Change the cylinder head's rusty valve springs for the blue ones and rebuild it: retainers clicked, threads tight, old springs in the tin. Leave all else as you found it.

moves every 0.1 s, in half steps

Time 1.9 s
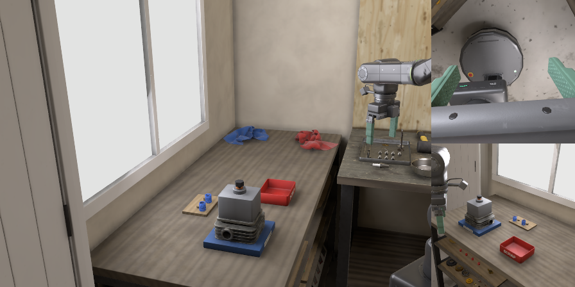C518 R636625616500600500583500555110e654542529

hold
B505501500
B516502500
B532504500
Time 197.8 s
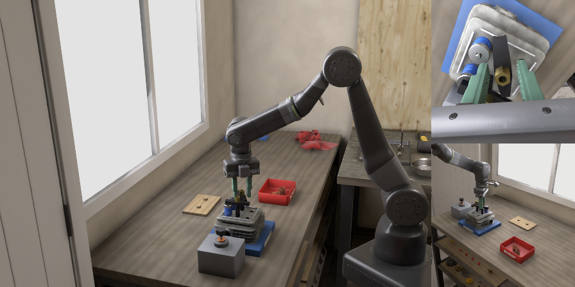C518 R517665598500600500598500519034e585553564

R503500500
hold
hold
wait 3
R503498500501496501500
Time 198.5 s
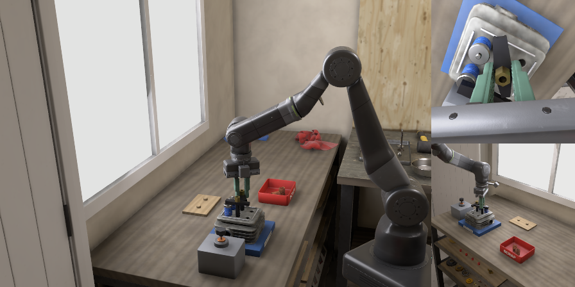C518 R517665597500600500598500519020e585553564

R503498500501490501500
R503498500504480501500
R503498500506474502500
R503498500507468504500
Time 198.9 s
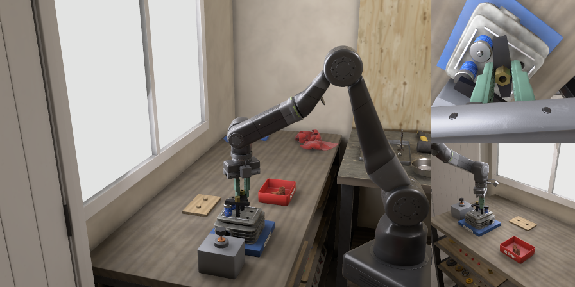C518 R517665598499600503595500532020e585552563

R503498500507464504500
R501498501507464504500
R501498501507464504500
R503498500506464502500
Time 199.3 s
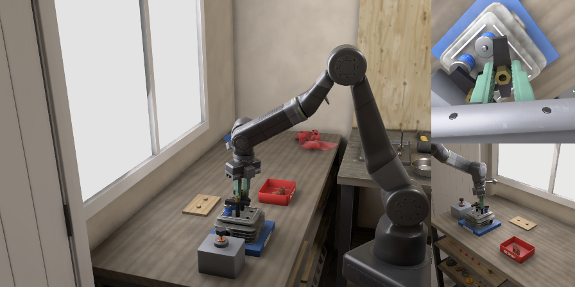C518 R516664598495600508583500556020e587551562

R503498500504464504500
R503498500503464503500
R503498500500462500500
R503498500499462499500
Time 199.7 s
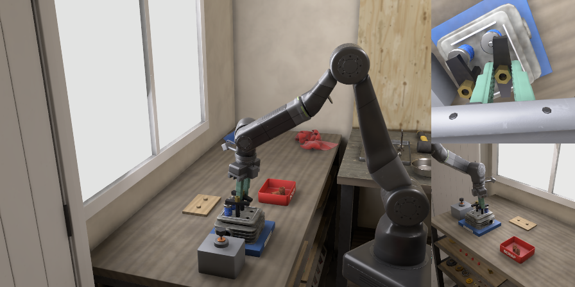C518 R516664598491599508564500577020e589551561

R503498500500464500500
R503498500500466500500
R503498500500470500500
R503498500500478500500
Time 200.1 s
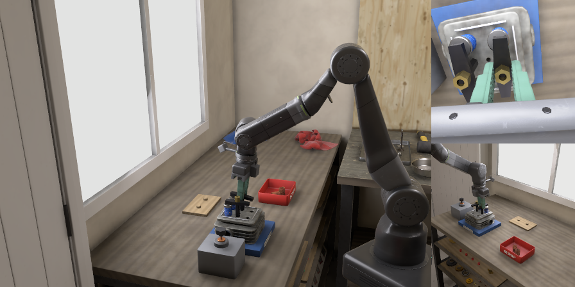C518 R516664598490599505542500591020e589551562

R503498500500486500500
R503498500499494499500
R503500500497500495500
R503500500497500489500
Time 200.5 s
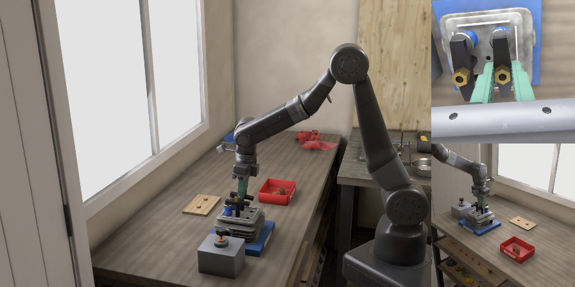C518 R516664598491600503537500593020e588551562

R503500500495500488500
R503500500497500489500
R503500500497500492500
hold
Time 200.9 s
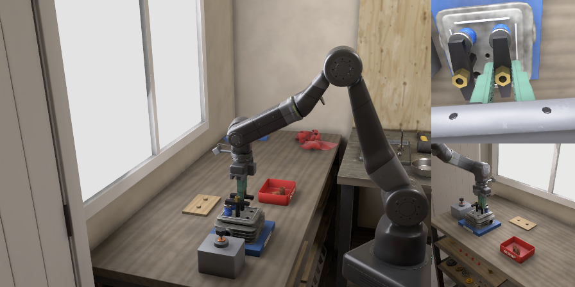C518 R517665597500600500536500593020e585553563

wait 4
R503502500
hold
hold
R503502500500500500510
hold
hold
